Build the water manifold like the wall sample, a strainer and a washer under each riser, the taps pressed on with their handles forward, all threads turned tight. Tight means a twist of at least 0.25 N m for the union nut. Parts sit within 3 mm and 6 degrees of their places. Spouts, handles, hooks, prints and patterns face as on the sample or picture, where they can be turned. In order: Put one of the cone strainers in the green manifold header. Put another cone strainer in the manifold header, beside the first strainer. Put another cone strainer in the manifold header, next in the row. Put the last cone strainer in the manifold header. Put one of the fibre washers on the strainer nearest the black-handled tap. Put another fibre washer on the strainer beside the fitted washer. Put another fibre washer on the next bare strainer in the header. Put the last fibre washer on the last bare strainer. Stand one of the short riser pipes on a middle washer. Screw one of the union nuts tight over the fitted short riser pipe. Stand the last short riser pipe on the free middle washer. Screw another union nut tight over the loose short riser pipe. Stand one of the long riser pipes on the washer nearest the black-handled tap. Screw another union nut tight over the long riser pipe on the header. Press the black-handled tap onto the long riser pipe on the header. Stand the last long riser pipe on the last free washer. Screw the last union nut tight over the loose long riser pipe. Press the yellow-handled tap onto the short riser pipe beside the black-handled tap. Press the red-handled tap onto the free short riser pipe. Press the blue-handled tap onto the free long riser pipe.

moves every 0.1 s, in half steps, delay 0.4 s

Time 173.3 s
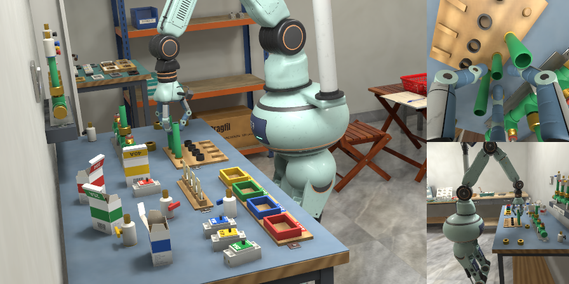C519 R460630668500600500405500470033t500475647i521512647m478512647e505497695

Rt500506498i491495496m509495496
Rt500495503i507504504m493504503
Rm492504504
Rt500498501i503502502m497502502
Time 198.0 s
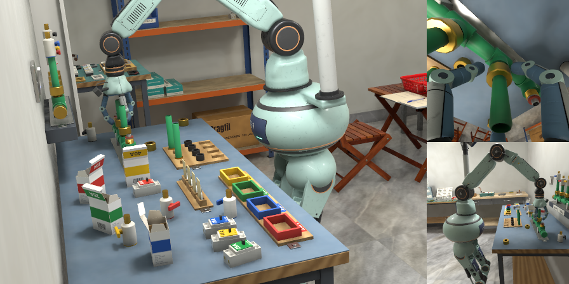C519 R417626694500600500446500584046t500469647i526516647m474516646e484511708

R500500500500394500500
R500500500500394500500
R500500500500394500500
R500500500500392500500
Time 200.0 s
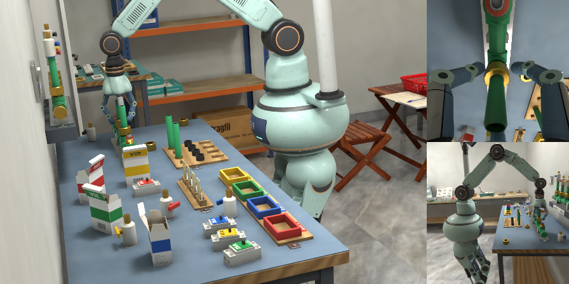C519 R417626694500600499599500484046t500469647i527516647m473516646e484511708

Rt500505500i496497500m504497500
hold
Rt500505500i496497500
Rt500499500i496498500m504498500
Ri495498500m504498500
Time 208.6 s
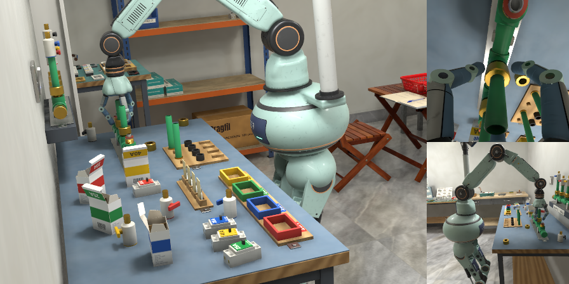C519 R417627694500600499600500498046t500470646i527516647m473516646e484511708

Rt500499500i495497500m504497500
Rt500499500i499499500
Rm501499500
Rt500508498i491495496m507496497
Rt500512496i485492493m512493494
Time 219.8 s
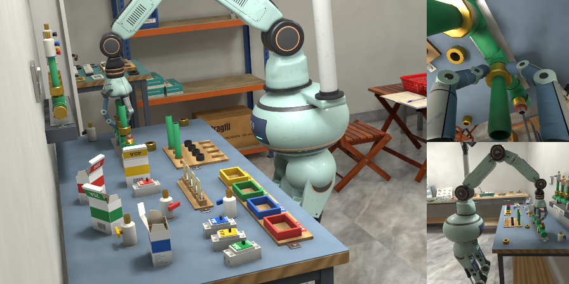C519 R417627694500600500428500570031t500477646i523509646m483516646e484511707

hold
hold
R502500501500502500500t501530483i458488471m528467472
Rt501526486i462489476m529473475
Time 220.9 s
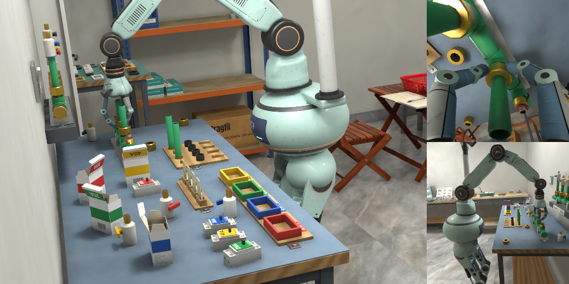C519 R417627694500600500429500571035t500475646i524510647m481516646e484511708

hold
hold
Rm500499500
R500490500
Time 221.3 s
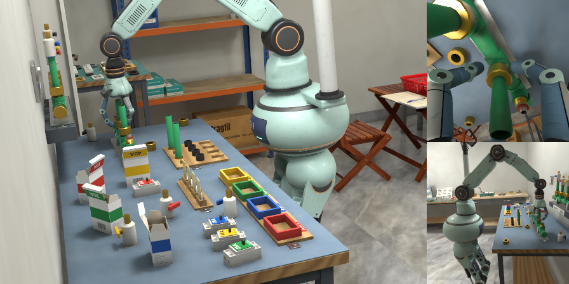C519 R417627694500600500430500571049t500468646i528515647m473518646e484511707

R500474500
R500452500
R499432502
R500416500
R502408499500498500500
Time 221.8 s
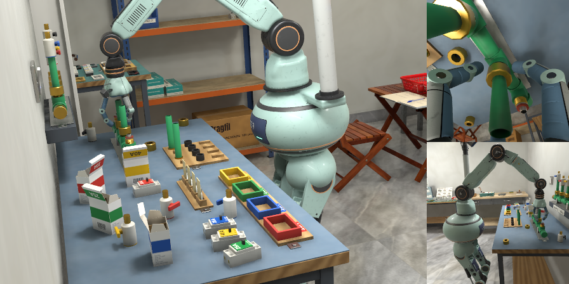C519 R417627694500600500430500571049t500468646i529516647m472516646e484511708

R514428494500486500500
R530466490501474498500
R540492487501466498500
R542504486501464498500
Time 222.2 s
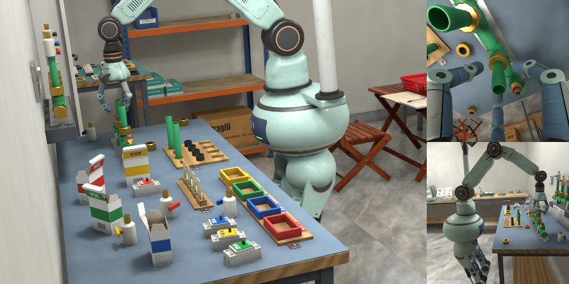C519 R417613694500600500430500571049t500468646i529516647m472516646e490505709

R540508485500464500500
R540508485500466500500
R540508487500466500500
R542508486501464498500
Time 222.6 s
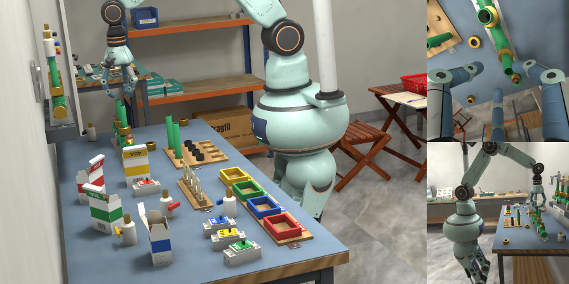C519 R422603692500600500419500558049t500468646i529516647m472516646e497499709

R540508485501464498500
R540506487500466500500
R540508487500466500500
R540508487500466500500
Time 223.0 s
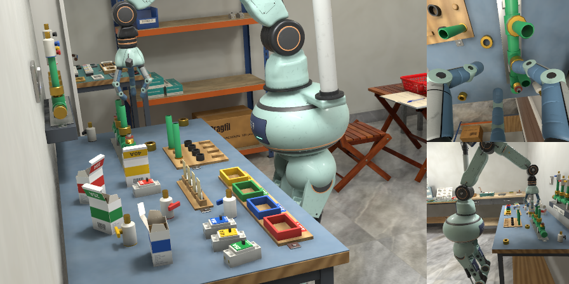C519 R431605689499600500406499534049t500468646i529516647m472516646e502495708

R540508485500466500500
R540508485501464498500
R540506485501464498500
R540508485498466499500
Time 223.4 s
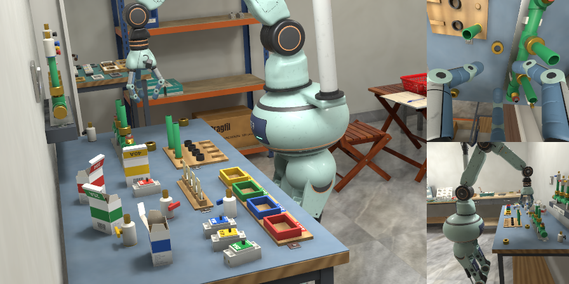C519 R441606686500600500400499508049t500468646i529516647m472516646e507492707

R537508488498468499500
R533508489501472498500
R523510492500480500500
R514514496500488500500
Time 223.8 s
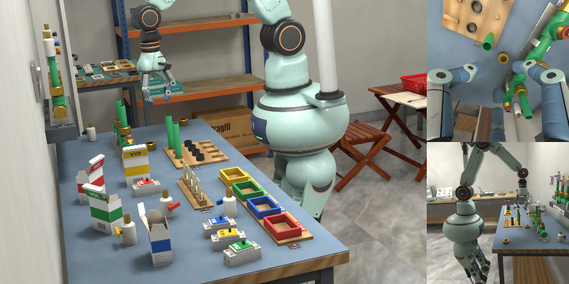C519 R449608683500600501402500481049t500468646i529516647m472516646e512490707

R507512498500494500500
hold
hold
R498510499t500503500i496499500m503498500
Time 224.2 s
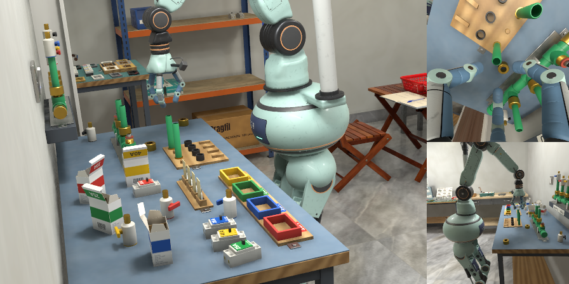C519 R456610681500600500408500461049t500468646i529516647m472516646e515489706

R498524499t500506500i495498499m504498500
R499540498t500508498i489494496m510494497
R501554498t500503500i496498500m503498500
R501562498t500503501i498499501m503498501
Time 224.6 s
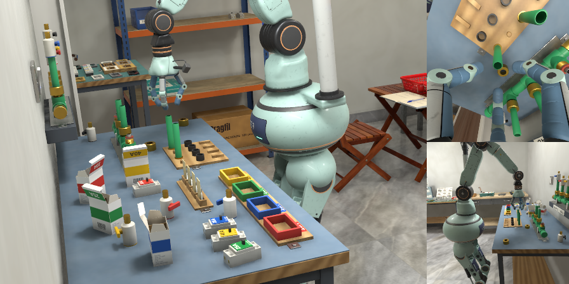C519 R457612681499600500409500458049t500468646i529516647m472516646e515489706

R500562500i499500502m501499502
R500548500t500503501i498499501m503499501
R500534500t500512495i485491493m515491493
R500522500t500502499i498499499m502499499
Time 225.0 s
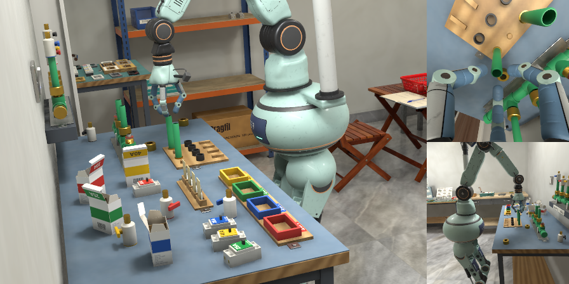C519 R457620680500600500409500458033t500475645i520512645m479512645e509492704

R502516501t500498501i502501501m497501501
R500510500i506503503m494504503
Rm497502501
hold
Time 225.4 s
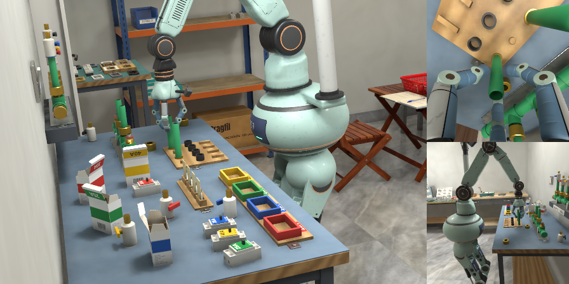C519 R457631680500600500409500458023t500480646i517510645m483510646e502497700

hold
Rt500504500i497498500m503498500
Rt500505500i496498500m504498500
Rt500505500i496497500m504498500
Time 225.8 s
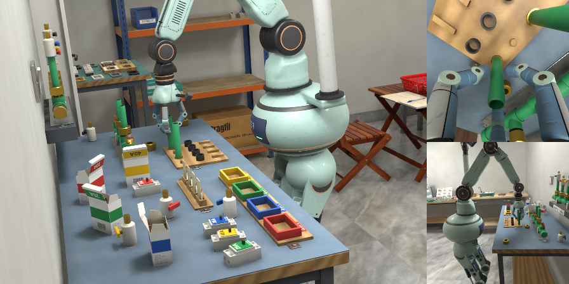C519 R457633680500600500409500458028t500478647i519511647m481511647e501498700

Rt500505500i496497500m504498500
Rt500505500i495497500m504498500
Rt500501500i495498500m500499500
Rt500504498i494497497m505497497
Rt500509495i489494493m512493493
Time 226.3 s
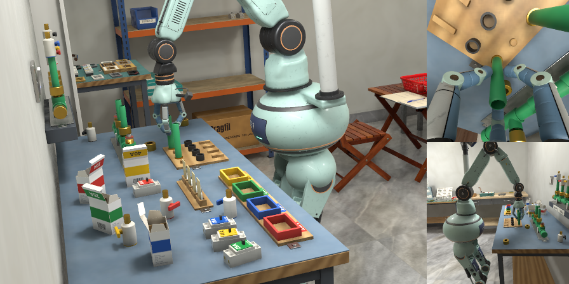C519 R457633680499600500409500458021t500483647i516509647m484509646e501498700

R500500500t500512494i487492491m515492492
R500492500
R500482500i487492492
R498466501500498500500
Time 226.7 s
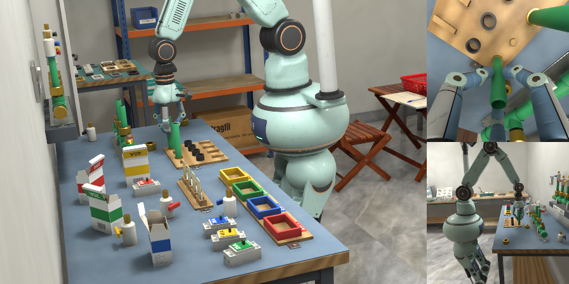C519 R457633680499600500409500458017t500484647i513508647m485509647e501498700

R492450506500494500500i486492492m515492492
R481440515500486500500t500511494
R467436525501476498500t500512494
R456442533501468498500i485491491m516492491
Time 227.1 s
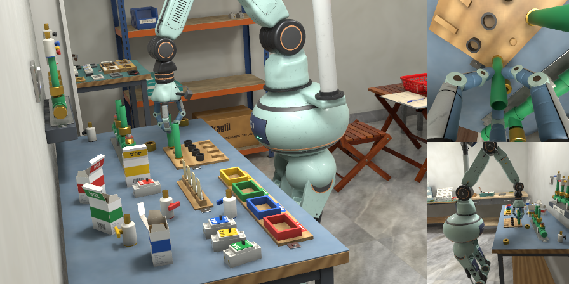C519 R457631680500600500409500458015t500486646i513507646m486508646e502497700

R454458534500466500500m516491491
R451468535502464501500
R451476535502466501500
R451482537500466500500
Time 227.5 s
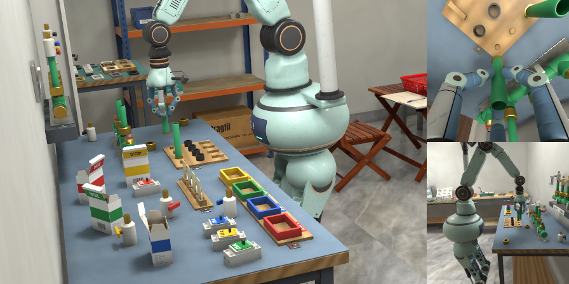C519 R453619683500600500414500449014t500486646i513507646m486508646e508492705

R453484536500464500500
R451486535502464501500
R453488536502466501500
R451488535500464500500
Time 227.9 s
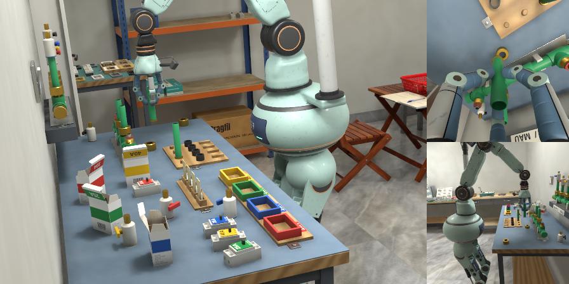C519 R442611691500600500431500428014t500486646i513507646m486508646e507492709

R451488535500464500500
R453490536502466501500
R453488536501466502500
R453488536499466502500
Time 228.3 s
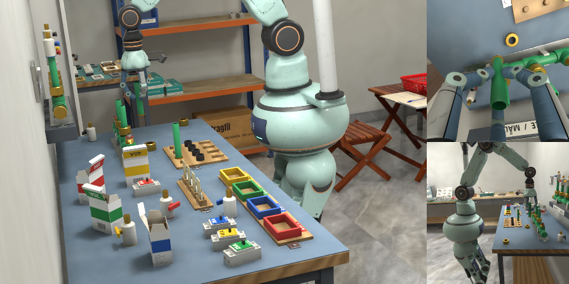C519 R432608699500600500452500412014t500486646i513507646m486508646e502495712

R454488534500466500500
R457490531502468501500
R462492528502472501500
R473500521500480500500
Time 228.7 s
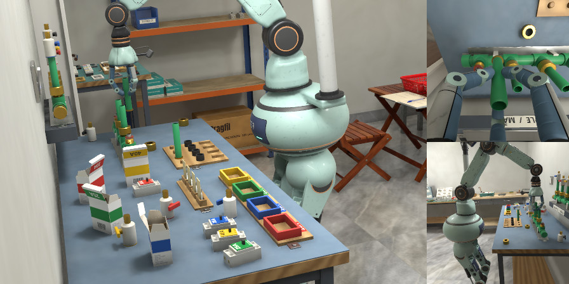C519 R421605707500600500478500402014t500486646i513507646m486508646e496499715

R483508514500488500500
R492508506500494500500
hold
hold
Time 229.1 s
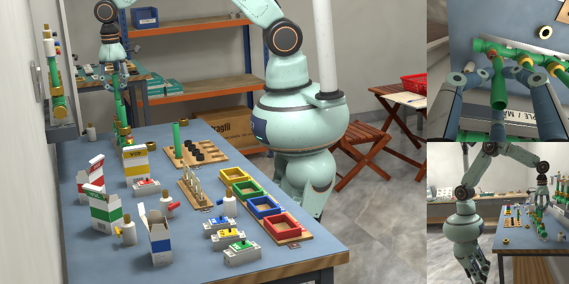C519 R412603714500600500502500400014t500486646i513507646m486508646e490503717

hold
R502504501
R504508501
R502510501
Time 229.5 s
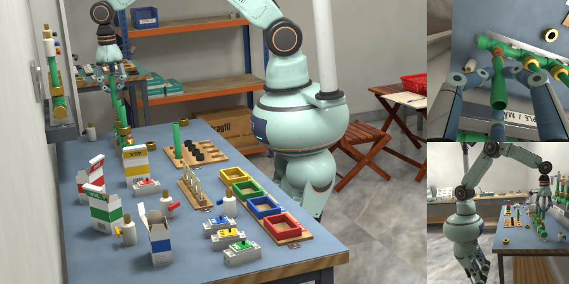C519 R410604715500600500508500400014t500486646i513507646m486508646e488505718

R500510500
R500510500
R500510500
R500510500
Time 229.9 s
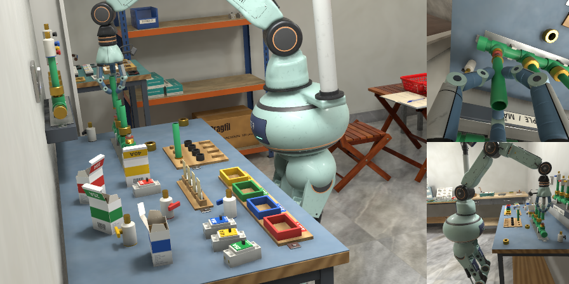C519 R410605716500600500508500400014t500486646i513507646m486508646e488505718

R500512500
R500512500
R500512500
R500510500
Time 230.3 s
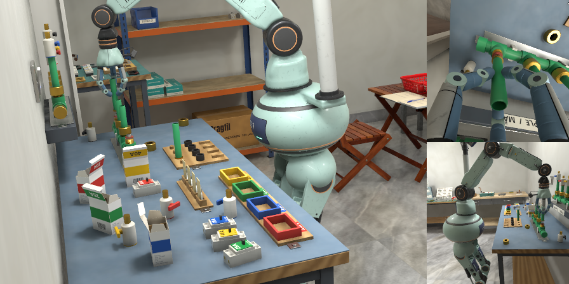C519 R410607716500600500508500400014t500486646i513507646m486508646e488506718

R502510501
R502510501
R500510500
R500508500
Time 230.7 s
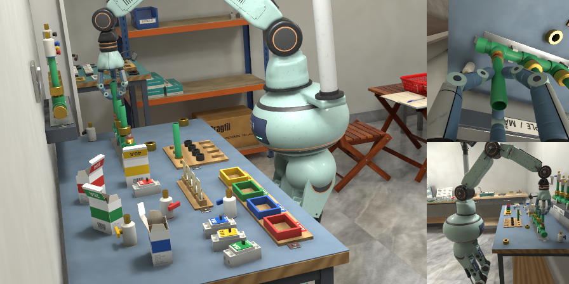C519 R410610716500600500508500400014t500486646i513507646m486508646e487507718

R500500500
hold
hold
hold
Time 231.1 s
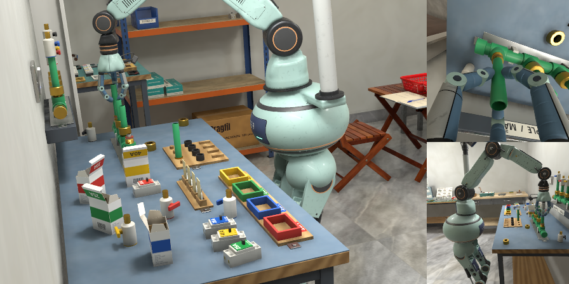C519 R410612716500600500508500400014t500486646i513507646m486508646e486508718

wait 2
Rt499510495i487493493m514493493
Rt500504498i495497497m506497497
Rt500499500i501500500m499500500
Rt500497500i502501500m498501500
Rt500496500i504502500m496502500
Rt500485500i512508500m487507500
Ri512507500m489507500
Rt500491500i508505500m493504500
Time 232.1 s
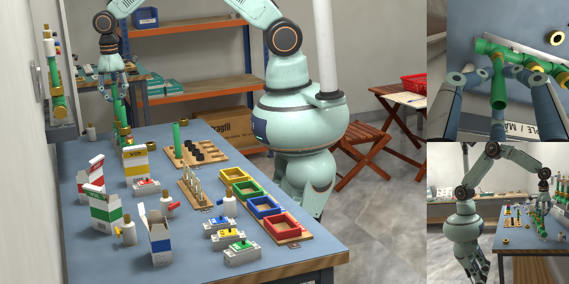C519 R410612716500600500508500400016t500485646i514508646m485509646e486507718

hold
hold
hold
hold
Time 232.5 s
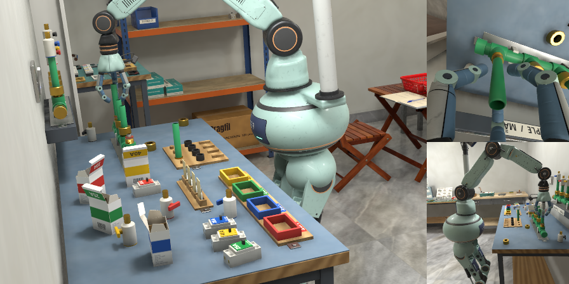C519 R410612716500600500508500400040t500472646i523513646m476514646e486507718

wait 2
R500498500
R500488500
R500476500
R500454500
R500434500
R503418503
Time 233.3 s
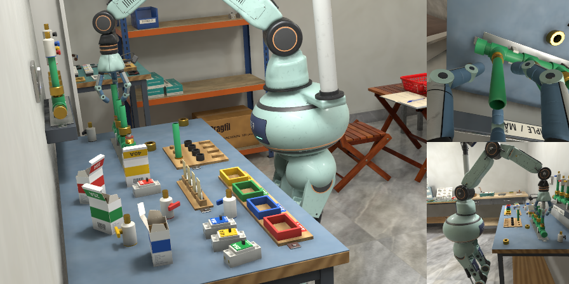C519 R410611716500600500508500400045t500469646i527515646m474515646e486507718

R510412507500498500500
R533450523500488500500
R559502541500480500500
R570540551500478500500
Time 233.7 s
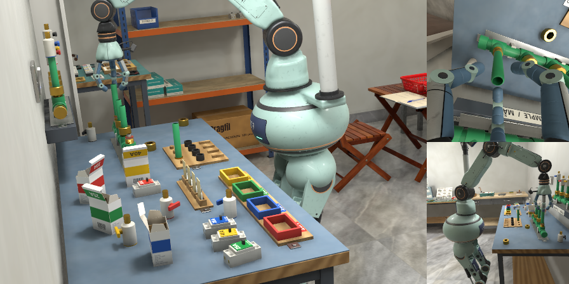C519 R410600716500600500508500400045t500469646i527515646m474515646e489504718

R566554550500478500500
R564558549501478498500
R567560548501478498500
R569560548500478500500
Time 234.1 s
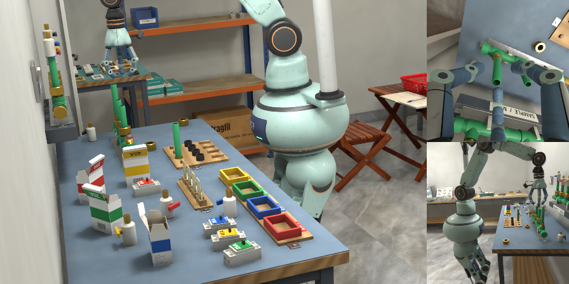C519 R419593722499600500518500402045t500469646i527515646m474515646e498497720

R569560548502478501500
R566558550502478499500
R566560550501478498500
R567560548500478500500
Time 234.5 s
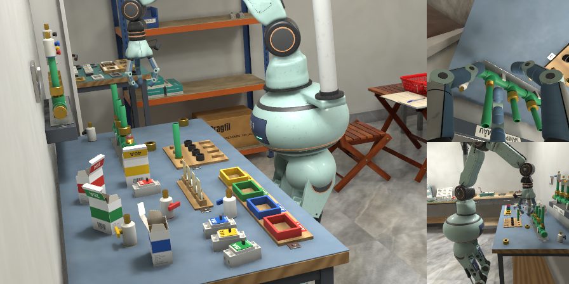C519 R434606733500600499534499406045t500469646i527515646m474515646e504493724

R567560548500478500500
R560554543502480499500
R551548537502484499500
R537538524500488500500
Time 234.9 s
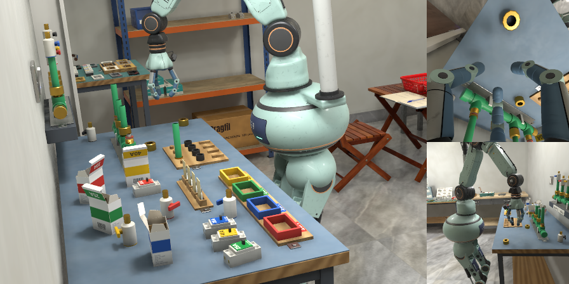C519 R449620744500600499550499413045t500469646i527515646m474515646e505493729

R519530512500494500500
R508518507
hold
hold
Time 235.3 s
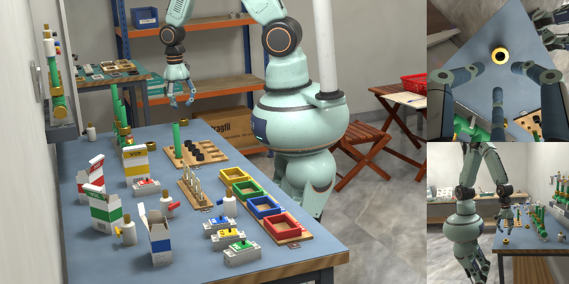C519 R461631753500600500561500421045t500469646i527515646m474515646e503494735

R501514498
R500530500
R498540499
R498542499
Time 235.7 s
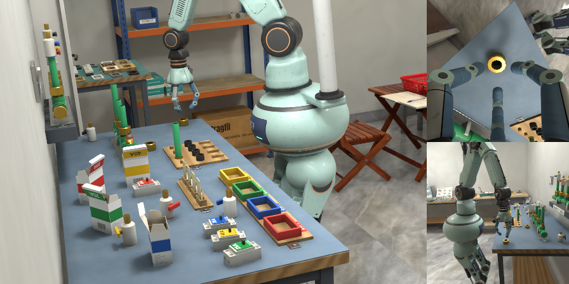C519 R463634754500600500563500422045t500469646i527515646m474515646e502496737

R500534500
R500522500
R500510500
hold
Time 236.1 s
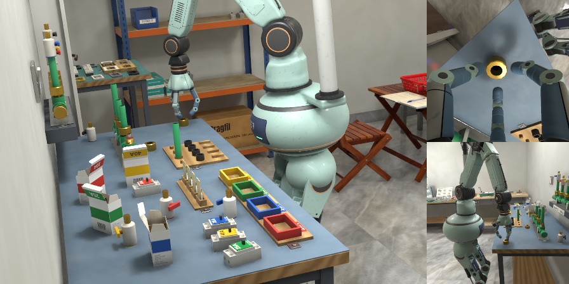C519 R463641754500600500563500422045t500469646i527515646m474515646e497499738

hold
Rt500505500i496498500m504498500
hold
Rt500505500i496498500
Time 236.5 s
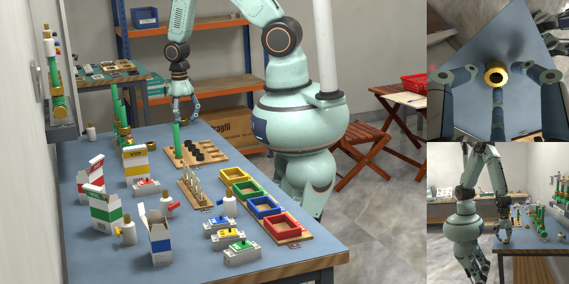C519 R463645754500600500563500422045t500469646i527515646m474515646e493503740

Rt500499500i496498500m504498500
Ri496498500m499500500
Rt500501500i499500500m500499500
Rt500507499i495497498m506497498
Rt500510497i491495496m511494496
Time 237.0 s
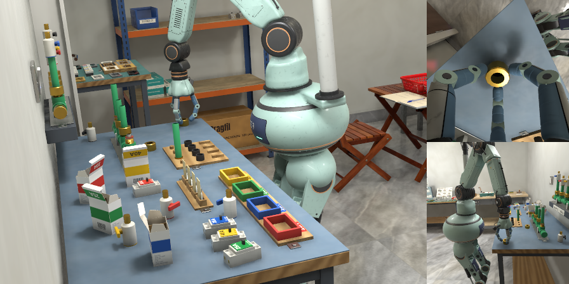C519 R463645754500600500563500422037t500473647i523513646m477514646e493503740

Rt500507498i492495497m509495497
R500498500t500507497i491495496m509494496
R500494500
R500488500
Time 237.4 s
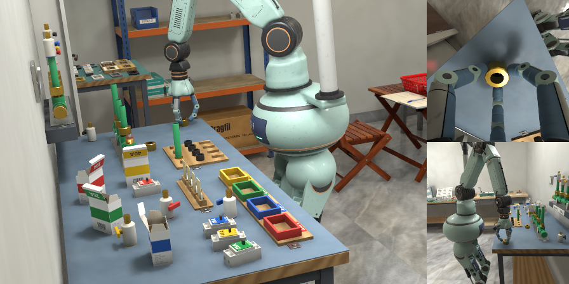C519 R463645754500600500563500422035t500474647i521512646m477513646e494503740

R498482499
R495464496500498500500
R490442491500496500500
R476424482500492500500t500509496i490494495m511494495
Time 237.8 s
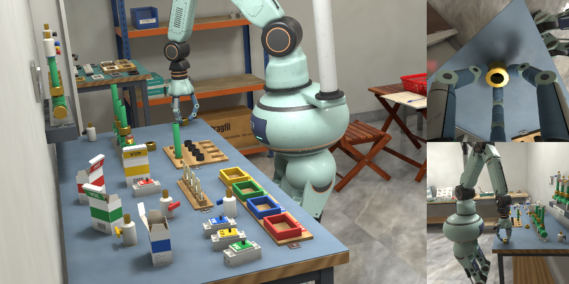C519 R463644754500600500563500422034t500475646i520512646m478513646e494502740

R461418471500488500500t500510496i489493494m513493494
R445418460500484500500t500511496i488493494
R438426456500480500500m513493494
R433434452500478500500
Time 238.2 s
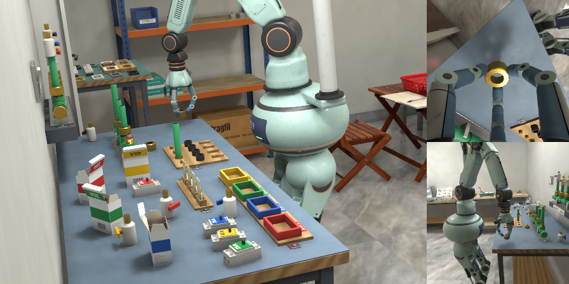C519 R461635753500600500564500423034t500475646i520512646m478513646e499497737

R430440449498478499500i489493495
R426442448498478499500
R424442447500478500500
R428444449500478500500
